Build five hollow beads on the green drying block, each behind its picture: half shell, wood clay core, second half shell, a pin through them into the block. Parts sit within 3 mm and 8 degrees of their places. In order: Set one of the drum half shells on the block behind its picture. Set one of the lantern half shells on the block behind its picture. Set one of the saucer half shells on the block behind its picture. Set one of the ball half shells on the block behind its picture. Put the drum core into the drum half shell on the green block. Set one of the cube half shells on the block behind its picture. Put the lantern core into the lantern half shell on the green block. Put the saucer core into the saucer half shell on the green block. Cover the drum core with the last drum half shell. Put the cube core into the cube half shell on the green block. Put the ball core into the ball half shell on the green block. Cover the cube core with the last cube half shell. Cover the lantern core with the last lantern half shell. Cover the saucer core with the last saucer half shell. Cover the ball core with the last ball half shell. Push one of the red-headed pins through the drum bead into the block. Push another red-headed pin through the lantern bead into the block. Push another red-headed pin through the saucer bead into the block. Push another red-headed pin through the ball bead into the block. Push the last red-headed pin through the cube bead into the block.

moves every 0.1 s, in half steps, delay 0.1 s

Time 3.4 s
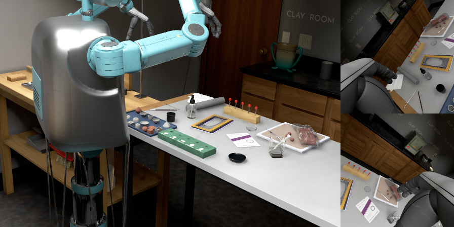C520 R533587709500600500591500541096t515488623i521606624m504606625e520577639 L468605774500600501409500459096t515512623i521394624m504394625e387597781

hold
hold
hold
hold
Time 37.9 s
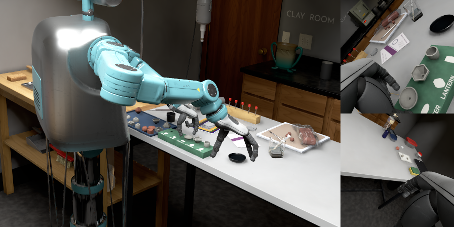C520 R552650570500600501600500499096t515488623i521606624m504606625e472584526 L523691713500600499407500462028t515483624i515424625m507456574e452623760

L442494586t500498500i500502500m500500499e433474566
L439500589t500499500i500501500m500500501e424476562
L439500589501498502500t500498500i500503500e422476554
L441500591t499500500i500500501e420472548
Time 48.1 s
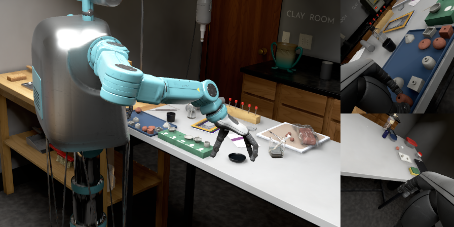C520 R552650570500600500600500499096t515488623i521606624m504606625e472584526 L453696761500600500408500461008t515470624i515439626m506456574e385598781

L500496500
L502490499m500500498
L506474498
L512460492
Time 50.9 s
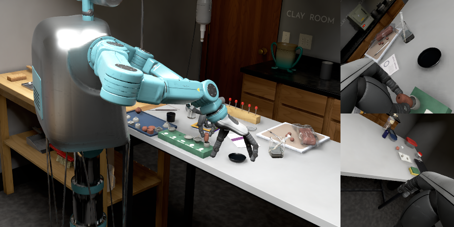C520 R552650570500600500600500499096t515488623i521606624m504606625e472584526 L544684690500600500408500461008t515470624i515439625m506456571e471621733

hold
L501510502
L503520500
L503524500
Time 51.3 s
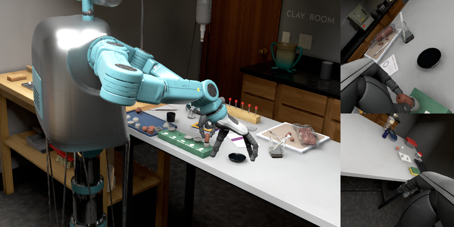C520 R552650570500600500600500499096t515488623i521606624m504606625e472584526 L544686690501600500408500461008t515470624i515439625m506456571e471622732

L500522500
L498518501
L500512500t500498500i500501500
Lt500499500
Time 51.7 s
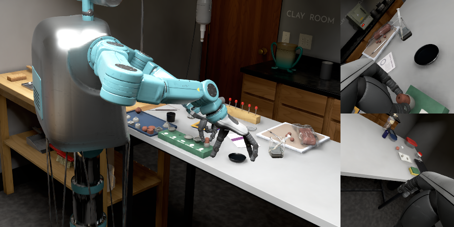C520 R552650570500600500600500499096t515488623i521606624m504606625e472584526 L544690690501600500408500461008t515470624i515439625m506456571e471624731

L500502500t500501500i500499500
Lt500502500i500499500
Lt500502500i500498500
Lt500503500i500497500
Lt500503500i500495500m500500501
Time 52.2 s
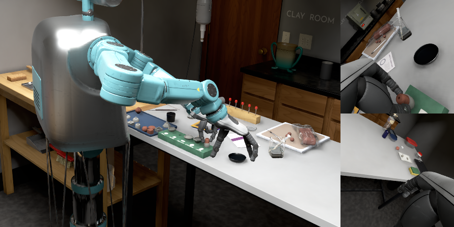C520 R552650570500600500600500499096t515488623i521606624m504606625e472584526 L544690690501600500408501461011t515472624i515437625m506456571e471624731

Lm500500502
hold
Li499498500m500500502
hold
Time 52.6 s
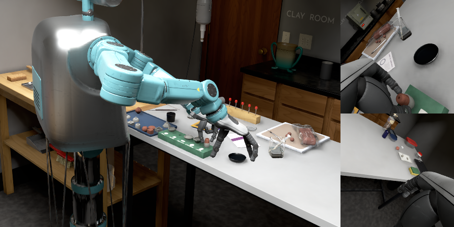C520 R552650570500600500600500499096t515488623i521606624m504606625e472584526 L544690690501600500408501461016t515475624i515432626m506456574e471624731

Li500499500
Lm500500501
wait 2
L492494507t501502500i500498500
L483488517500498500500
L462488538500494500500
L442492555500492500500e468498570
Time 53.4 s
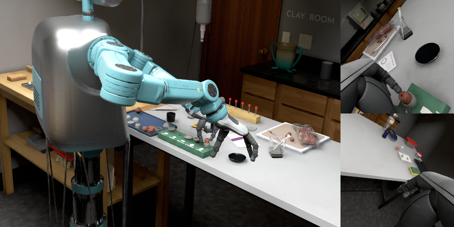C520 R552650570500600501600500499096t515488623i521606624m504606625e472584526 L542689692501600500408501460018t515476624i516430626m506456574e468624737

L428496570500492500500e455498583
L422498575500492500500e447498585
L421502576500492503500e440498581
L421502576500492503500e435494575
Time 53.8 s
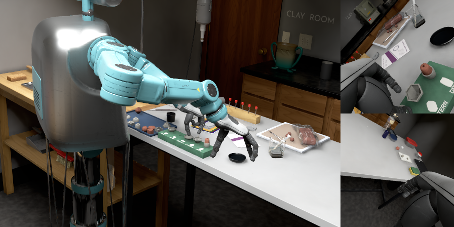C520 R552650570500600501600500499096t515488623i521606624m504606625e472584526 L527688707501600500411501455019t515477624i516430626m506456574e457624754

L421500576501492502500e429490571
L418500576501492502500e425488567
L419500578501494502500e422484562
L422502575498492501500e419482556
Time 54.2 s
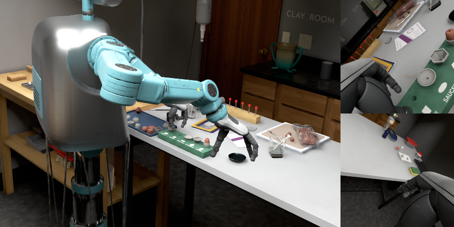C520 R552650570500600501600500499096t515488623i521606624m504606625e472584526 L510688723501600500414501450019t515477624i516430626m506456574e442621768

L428502567498492501500e424482547
L439504558501492502500e435484535
L459506541501492502500e456490519
L476510524501494502500e475496511
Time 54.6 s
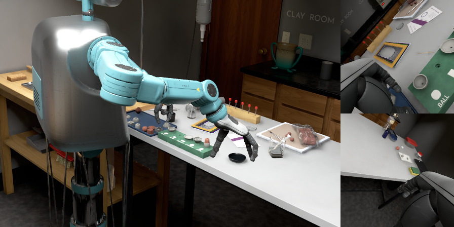C520 R552650570500600501600500499096t515488623i521606624m504606625e472584526 L496688736500600500417500445019t515477624i516430626m506456574e428618776

L488508510500496500500
hold
hold
hold
